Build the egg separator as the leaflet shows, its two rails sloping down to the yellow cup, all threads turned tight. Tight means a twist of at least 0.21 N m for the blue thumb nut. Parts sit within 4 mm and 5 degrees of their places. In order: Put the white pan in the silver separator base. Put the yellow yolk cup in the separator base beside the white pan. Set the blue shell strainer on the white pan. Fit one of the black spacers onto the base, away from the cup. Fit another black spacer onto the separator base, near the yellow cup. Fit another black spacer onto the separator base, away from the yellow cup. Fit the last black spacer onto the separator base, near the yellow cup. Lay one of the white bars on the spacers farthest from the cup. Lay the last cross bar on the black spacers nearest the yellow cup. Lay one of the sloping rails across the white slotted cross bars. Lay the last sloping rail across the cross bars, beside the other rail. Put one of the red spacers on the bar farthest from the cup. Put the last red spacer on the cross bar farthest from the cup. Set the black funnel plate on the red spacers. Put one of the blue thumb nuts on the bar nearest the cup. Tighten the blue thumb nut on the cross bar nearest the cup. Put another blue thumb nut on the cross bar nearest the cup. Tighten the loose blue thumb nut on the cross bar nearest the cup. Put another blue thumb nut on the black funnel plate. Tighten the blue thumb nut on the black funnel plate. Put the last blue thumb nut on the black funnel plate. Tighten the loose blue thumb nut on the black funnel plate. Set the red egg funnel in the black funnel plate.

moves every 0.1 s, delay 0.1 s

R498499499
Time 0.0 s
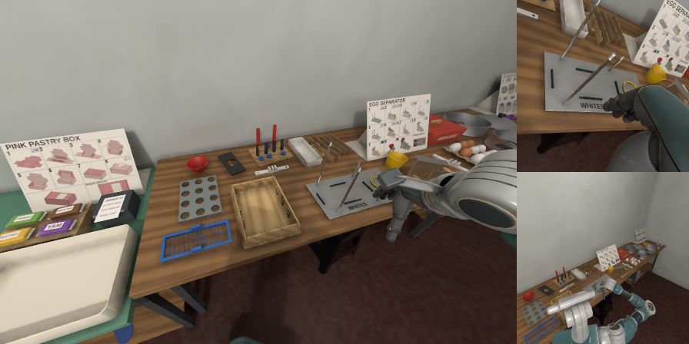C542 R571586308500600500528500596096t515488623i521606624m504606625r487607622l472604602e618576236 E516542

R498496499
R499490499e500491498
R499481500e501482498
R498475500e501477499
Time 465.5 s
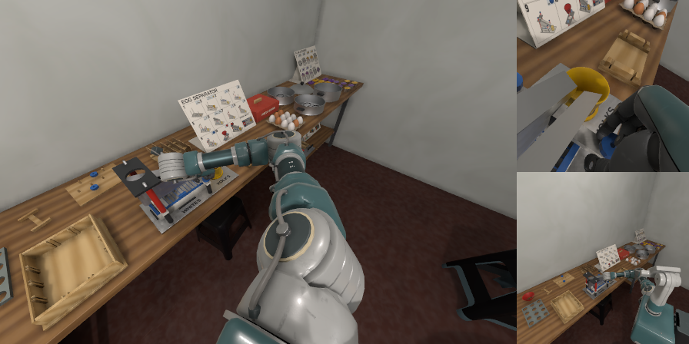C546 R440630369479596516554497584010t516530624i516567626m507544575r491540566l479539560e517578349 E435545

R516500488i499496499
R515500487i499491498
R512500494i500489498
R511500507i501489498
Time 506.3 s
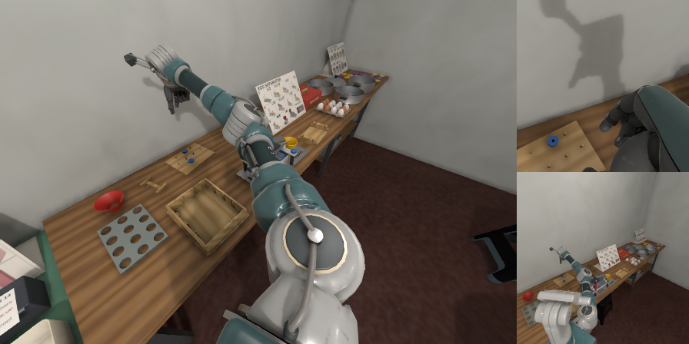C546 R411579420474597499497500600028t515517624i515576625m507544574r490540566l479540559e489558348 E435545

hold
hold
R498519499
R494538499
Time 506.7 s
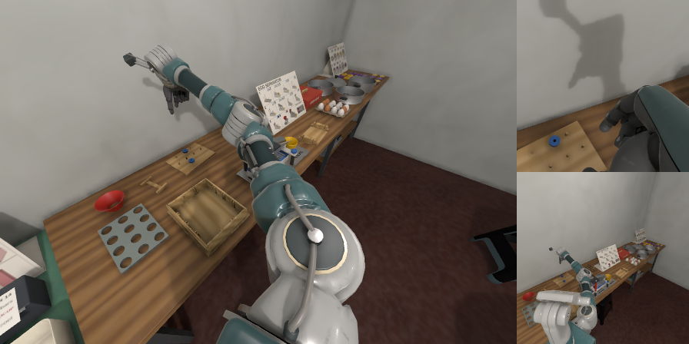C546 R411579420474597499497500600028t515517624i515576625m507544574r490540566l479540559e490558349 E435545

R492551499
R493549499501499499500
R496549499
R497549499
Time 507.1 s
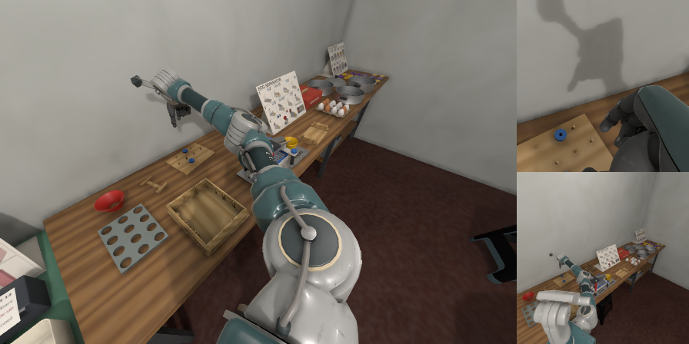C546 R408597421475597499497500600028t515517624i515576625m507544574r490540566l479540559e489565348 E435545

R500550498
R501549497
R504547498
R505545498500500501500
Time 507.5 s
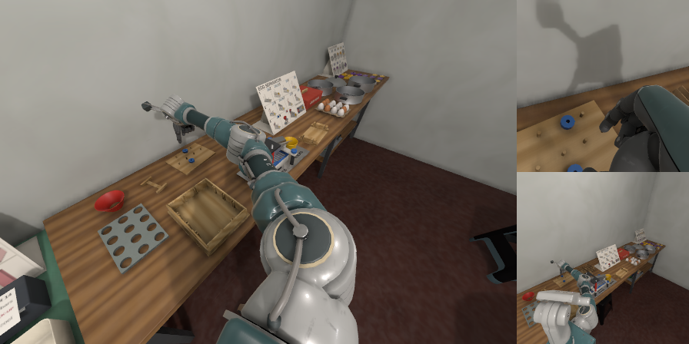C546 R408617421475597499496500600028t515517624i515576625m507544574r490540566l479540559e489573347 E435545

R506539497
R505531497
R504524498
R504520497
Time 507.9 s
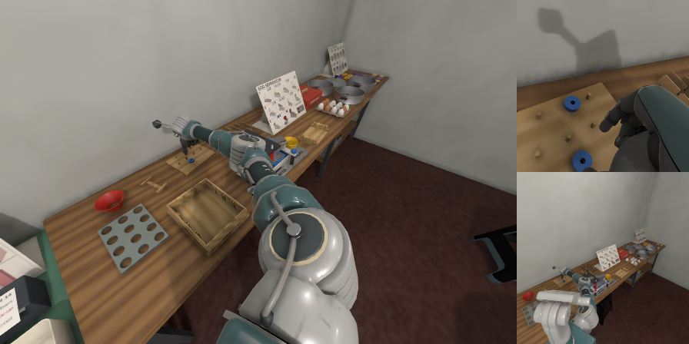C546 R409634420474597499496500600028t515517624i515576625m507544574r490540566l479540559e490579345 E435545

R503512497
hold
hold
R500498498
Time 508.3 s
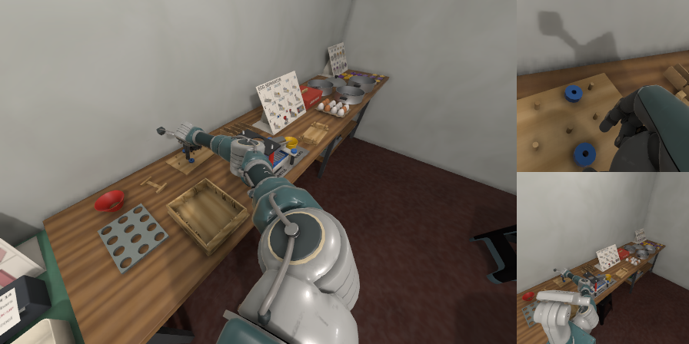C546 R410640420474597499496500600028t515517624i515576625m507544574r490540566l479540559e490581345 E435545

hold
hold
R499508499
R497517500
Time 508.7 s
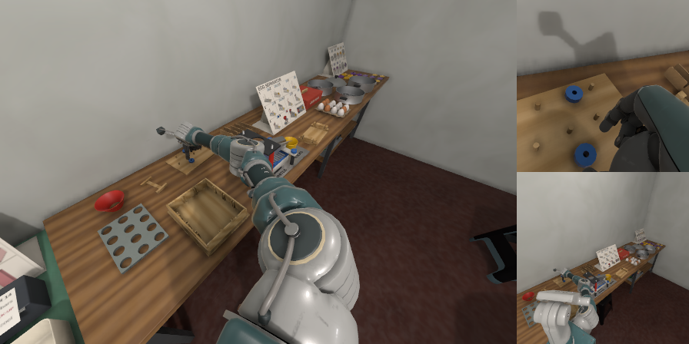C546 R410640420474597499496500600028t515517624i515576625m507544574r490540566l479540559e489581345 E435545

R497521499
R498517499
R501514498
R502511498
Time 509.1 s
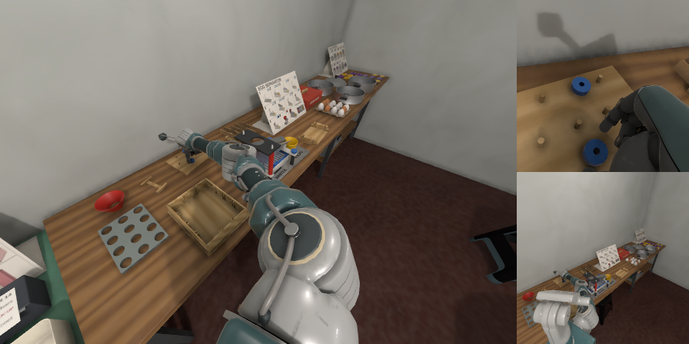C546 R408648421474597499496500600028t515517624i515576625m507544574r490540566l479540559e484584342 E435545

R502507497
hold
hold
hold
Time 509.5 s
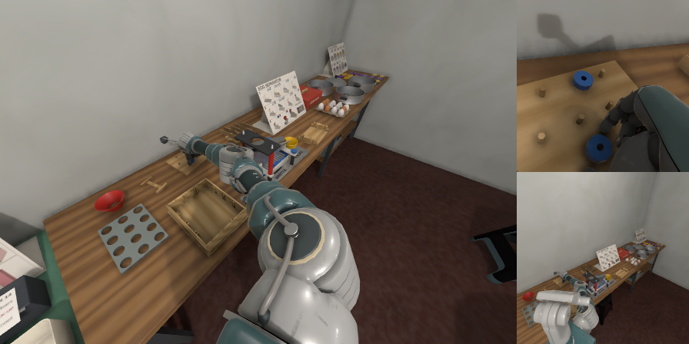C546 R408651421474597499496500600028t515517624i515576625m507544574r490540566l479540559e482585341 E435545

hold
hold
R502497497
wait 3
R501498497t501503500i500497500
Rt501508500i500492500
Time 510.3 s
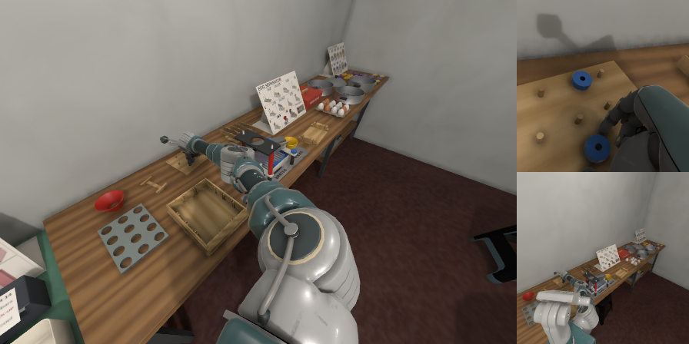C546 R409650421474597499496500600028t515517624i515576625m507544574r490540566l479540559e483585341 E435545

Rt500512500i500488500
Rt500511500i500488500
Rt499510500
Rt500500499i500497499
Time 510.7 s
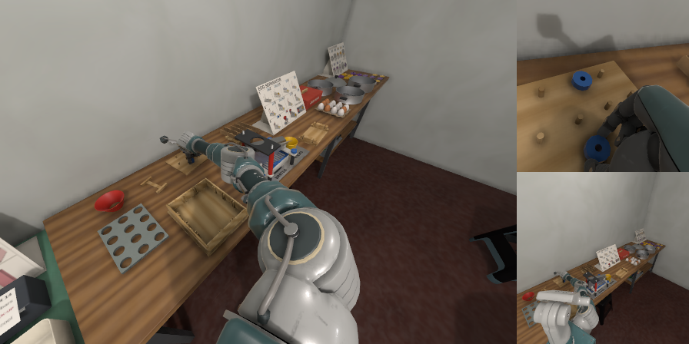C546 R409650421474597499496500600013t515527624i515567626m507544574r490540566l479540559e483585341 E435545

Rt501505498i502491497m500500498r500501498l500500499
Rt501511496i502486495m500500497r500500497l500500497
Rt501514496i502487496m500500497r500500497
Rt502515496m500500497r500500497l501500498
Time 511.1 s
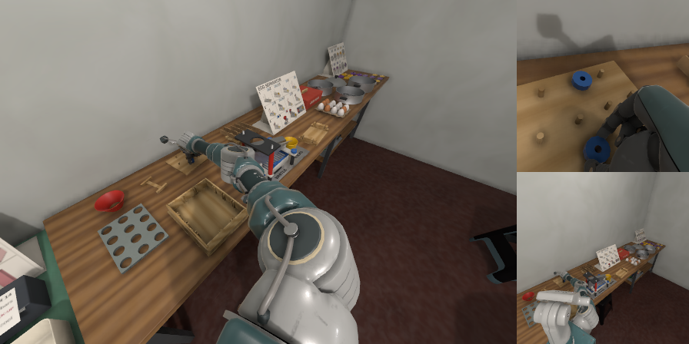C546 R409650421474597499496500600013t515526624i515564625m507544572r490540564l479540558e483585341 E435545

Rm500500497r500500497l501501498
Ri502487496m500500497r500500497l500501498
Rt501514496m500500497r500500497l500500498
Rm500500497r500501497l500500498
